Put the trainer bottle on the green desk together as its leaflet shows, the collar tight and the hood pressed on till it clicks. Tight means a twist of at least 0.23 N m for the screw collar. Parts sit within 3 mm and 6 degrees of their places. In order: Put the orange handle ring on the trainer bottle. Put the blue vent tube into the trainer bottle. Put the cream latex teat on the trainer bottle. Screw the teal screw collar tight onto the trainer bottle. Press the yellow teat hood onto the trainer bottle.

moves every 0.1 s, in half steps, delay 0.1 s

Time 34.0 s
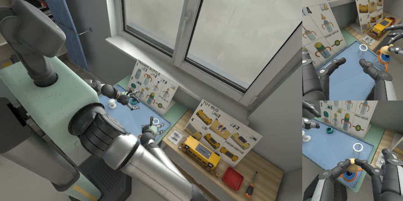C553 R515739375513569571599497485007t500487644i523579645m500511646r477583643e542655264 L494732416579562502503500400033t500526645i523397629m500475647r477397629e359692424

R481522482
R491516495503500499500
hold
hold
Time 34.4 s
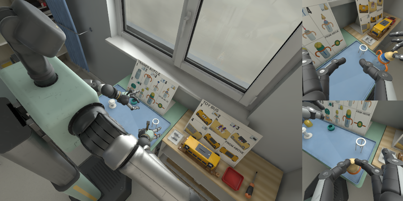C553 R512742373513568572599496485007t500487644i523579645m500511646r477583643e540657263 L494732416579562502503500400033t500526645i523397629m500475647r477397629e359692424

hold
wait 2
R502498501
R506498502
R506502502
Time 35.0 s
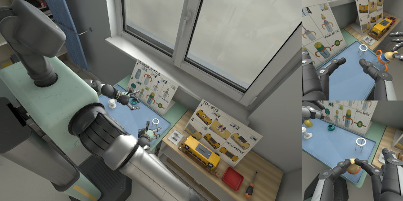C553 R513742373513568572599496485007t500487644i523579645m500511646r477583643e540657263 L494732416579562502503500400033t500526645i523397629m500475647r477397629e359692424

R502504501
R497506501
R496506500e503504508
R496508499e503502508
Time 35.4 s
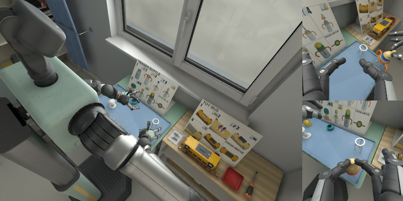C553 R513743373513568572599496485007t500487644i523579645m500511646r477583643e540657264 L494732416579562502503500400033t500526645i523397629m500475647r477397629e359692424

R498508499
R498508499
R496508499
R496506499
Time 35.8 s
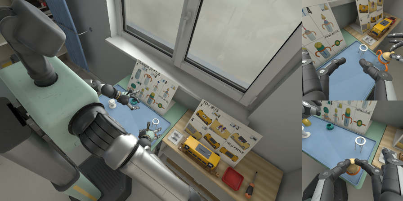C553 R513746373513568572599496485007t500487644i523579645m500511646r477583643e540658265 L494732416579562502503500400033t500526645i523397629m500475647r477397629e359692424

R498504499
R498502499
hold
hold
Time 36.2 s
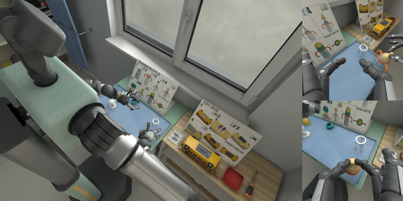C553 R513747373513568572599496485007t500487644i523579645m500511646r477583643e540659265 L494732416579562502503500400033t500526645i523397629m500475647r477397629e359692424

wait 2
Lt500503501i500501501m500498501r500501501
Lt500515504i500508506m500486503r500508506
Lt500528504i500518512m500469503r500518512
Lt500539501i500520513m500463500r500520513
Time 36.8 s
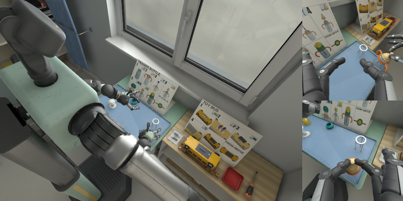C553 R513747373513568572599496485007t500487644i523579645m500511646r477583643e540659265 L494732416579562502503500400048t500533647i523402633m500467649r477402633e359692424

Lt500535498i500520511m500465497r500520511
Lt500524496m500478496
Lt500515496
Lt500509497
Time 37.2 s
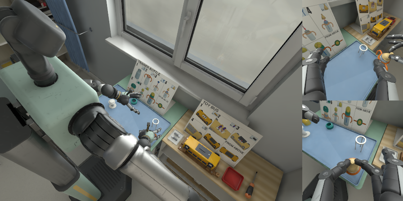C553 R513747373513568572599496485007t500487644i523579645m500511646r477583643e540659265 L494732416579562502503500400124t500570647i523424646m500428647r477424646e359692424

Lt500504498
Rt500504499m500494498 L498500499t500498499i500504500m500503500r500504500
Rt500500501m500499500 L497502501t500494500i500508500m500507500r500508500
Rt500499500m500501500 L497502503t500491500i500510500m500510500r500510500
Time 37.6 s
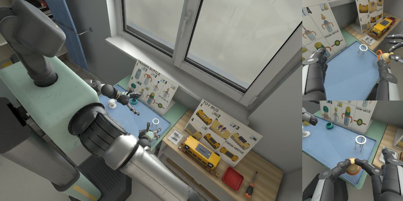C553 R513747373513568572599496485008t500486645i523579645m500511646r477583643e540659265 L494732416579562502503500400126t500573645i523428647m500429647r477428647e359692424

Lt500490500i500510500m500510500r500510500
Rt500499499m500501499 L498502506499500502500t500491500i500510500m500510500r500510500
Rt500499499 L495506513t500493500i500510500m500510500r500510500
R497492497t500495500i500502499m500505500r500501499 L492516527501500509500t500494500i500511500m500511500r500511500
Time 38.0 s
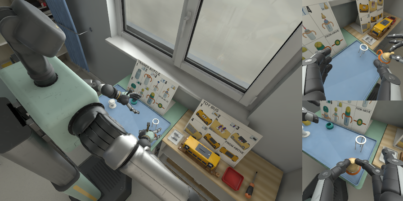C553 R513747373513568572599496485011t500485645i523579645m500513646r477583643e540659265 L494733418578562502503500400103t500562646i523441647m500442647r477441647e359691425

R496480494t500493500i500512493m500507500r500510493 L490526543501500520500t500494500i500510500m500510500r500510500
R487464495502502501500t500495500i500514492r500512492 L488532553498500527500t500493499i500504500m500504500r500504500
R473446498504504500500t500497500i500515491r500513491 L489536558498500533500t500492499i500503500m500503500r500503500
R462442505513508499500i500513491r500510493 L488536560499498536500t500500499i500501500m500501500r500501500e565488544
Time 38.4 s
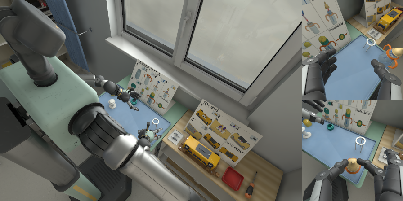C553 R512741372514568572599497484022t500479644i523590639m500519646r477592637e540657263 L492740427568574502503500400086t500555646i523451647m500451647r477451647e367689432

R455452513524514498500i500509493r500508494 L487536562499498536500t500498501i500505500m500505500r500505500
R454466519529516498500i500506495r500505496 L486536561499500536500t500500499i500501500m500501500r500501500
R455476523527516497500r500503497 L488534560499500536500t500495500
R462484522522514498500 L488536560499500536500t500494500i500502500m500501500r500502500
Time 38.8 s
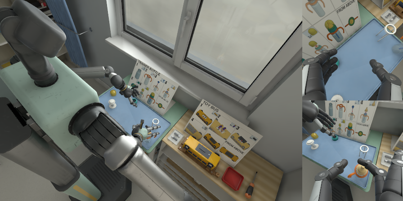C553 R503731376522555581597499474024t500479645i523601630m500520646r477601631e532670264 L488748441546589502504500400081t500553645i523454647m500454647r477454647e382687439

R470488517515510499500 L489540558499500536500t500489500i500505500m500505500r500505500
R481492510507506498500e481528516 L490544554499500536500t500499500i500500499m500499500r500500499
Re494512511 L492546550499500536500t500501500i500498500r500498500
L494550545500498534500
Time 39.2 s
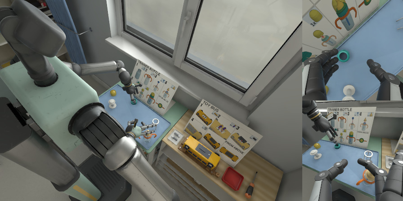C553 R498729379528548583595501468024t500479645i523602630m500520646r477602629e527677266 L486758454521598500504500400074t500546645i523455647m500455647r477455647e401681443

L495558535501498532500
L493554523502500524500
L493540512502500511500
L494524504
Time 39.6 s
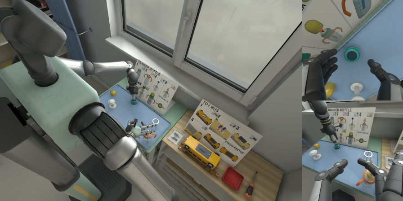C553 R498729379528547583595501468024t500479645i523602629m500520646r477602629e527677266 L485770460500600500504500400078t500548645i523453647m500453647r477453647e416678441

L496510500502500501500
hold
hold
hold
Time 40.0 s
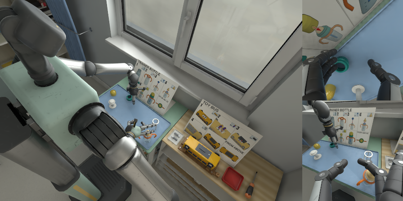C553 R498729379528547583595501468024t500479645i523602629m500520646r477602629e527677266 L484772461499600501504501400078t500548645i523453647m500453647r477453647e417678441

L498498499
L496496500
L492492503500498500500
L486486510500496500500
L473476522498494499500
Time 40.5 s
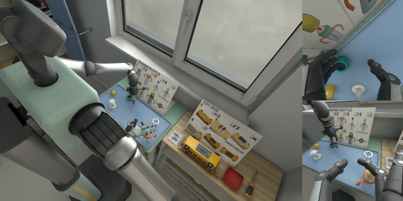C553 R498729379528547583595501468024t500479645i523602629m500520646r477602629e527677266 L484771461499600501505501400078t500548645i523453647m500453647r477453647e415678442

L463472531498490499500
L459488534498488499500
L463510531498488499500
L478522519
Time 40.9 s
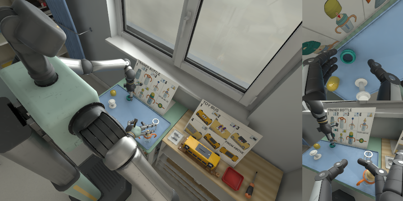C553 R498729379528547583595501468024t500479645i523602629m500520646r477602629e527677266 L476768468500600500513500401078t500548645i523453647m500453647r477453647e409677445

L491520507500496500500
L498510499
L499502497
hold
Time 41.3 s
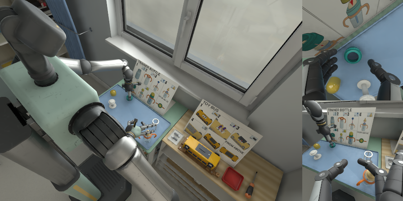C553 R498729379528547583595501468024t500479645i523602629m500520646r477602629e527677266 L474772470500600499516499401078t500548645i523453647m500453647r477453647e409678444

hold
L498508499t500498500i500501500m500501500r500501500
L496520499t500495500i500505500m500504500r500505500
L497526497
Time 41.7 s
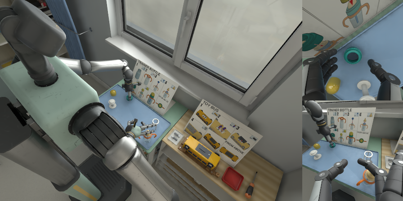C553 R498729379528547583595501468024t500479645i523602629m500520646r477602629e527677266 L474774470500600499516499401077t500548645i523454647m500453647r477454647e409678444

L499530497500502500500i500505500m500504500r500505500
L498526499i500504500m500505500r500504500
L497516501i500501500m500501500r500501500
Lt500494499i500503500m500503499r500503499
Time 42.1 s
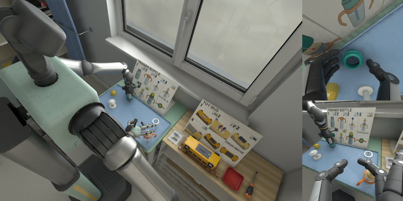C553 R498729379528547583595501468024t500479645i523602629m500520646r477602629e527677266 L474779470500600500515500401068t500544645i523460646m500459647r477459647e411679443

L497510497t500487498i500506500m500506499r500506499
Lt500483497i500509500m500509499r500509499
L498508495497500501500t500502500i500500501m500500501r500499500
Li500499502m500497501
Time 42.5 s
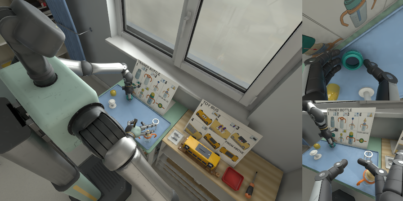C553 R498729379528547583595501468024t500479645i523602629m500520646r477602629e527677266 L474779471500600501515501401052t500533644i523462645m500463646r477466646e410679443

Lt500510501
Lt500505501m500499500
L497506497t500502500i500500502
L495500502
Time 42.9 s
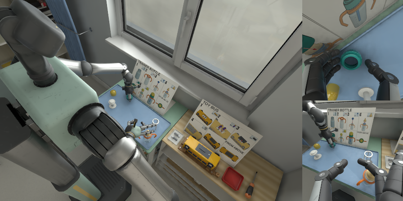C553 R498729379528547584595501468024t500479645i523602629m500520646r477602629e527677266 L474779470500600501516501401063t500542645i523460646m500461647r477461646e410679443

L496496505496488500500t500499500i500500502
L496496505496452500500i500499502
L496498499497418501500
L497498497498404499500e495536462
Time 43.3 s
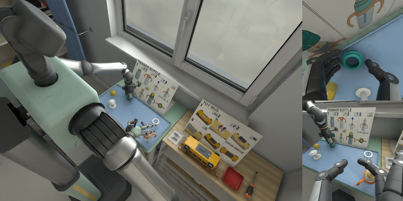C553 R498729379528547583595501468024t500479645i523602629m500520646r477602629e527677266 L474778471500600500539500408063t500541645i523462647m500461647r477461646e410681441

L496502499500414500500i500498500e494546448
L492506499499450502500i500499499
L496506499500484500500i500500499e504512484
L499504502
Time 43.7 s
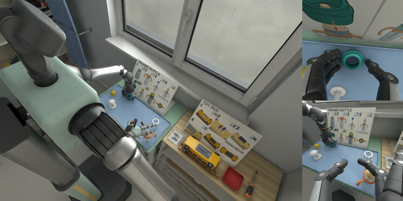C553 R498729379528547583595501468024t500479645i523602629m500520646r477602629e527677266 L474779471499600499578500437062t500541645i523460647m500461647r477461646e409687434

L498504499
L498500499
hold
hold
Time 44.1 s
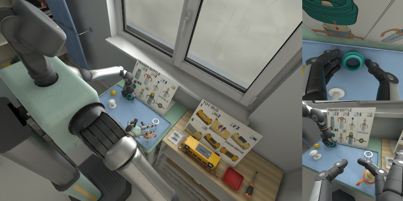C553 R498729379528547583595501468024t500479645i523602629m500520646r477602629e527677266 L474780471500600499578500437062t500541645i523461647m500461647r477461646e409687433

hold
Lt500499500i500501499m500501499r500501500
Lt500496500i500504499m500504499r500504500
Lt500495500i500505500m500505500r500505501
Lt500495500i500505500m500505500r500505500
Lt500495500i500505500m500505500r500505500
Lt500495500i500505500m500505500r500505500
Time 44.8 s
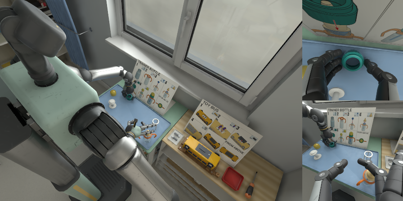C553 R498729379528547583595501468024t500479645i523602629m500520646r477602629e527677266 L474780471500600499578500437053t500536645i523466647m500466646r477467646e409687433

Lt500501500i500505500m500500501r500505500
Lt500501500i500505500r500505500
Li500505500r500505500
Li500505500m500500499r500505500
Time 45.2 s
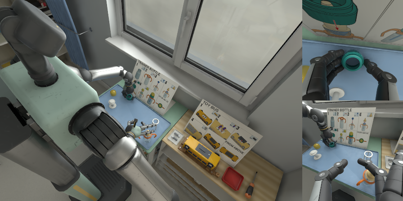C553 R498729379528547583595501468024t500479645i523602629m500520646r477602629e527677266 L474780471500600499578500437054t500537645i523472647m500465647r477473646e409687433

Li500505500r500505500
Li500505500r500505500
Li500499500r500505500
Lt500492499i500503499m500504500r500502499
